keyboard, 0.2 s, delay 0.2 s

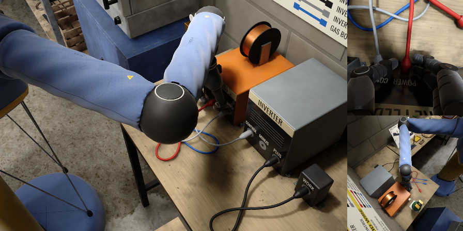R 85 938 885, 10 99 6, -55 0 84, 30, tips 0 -27 177, 15 25 178, -15 27 178. Base. Camera 1011, -4 75 66, 100 6 0

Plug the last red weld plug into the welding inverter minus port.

> a7 r12 s2 q1 z5 thumb 0 -2 0 index 0 3 1 middle 0 2 0
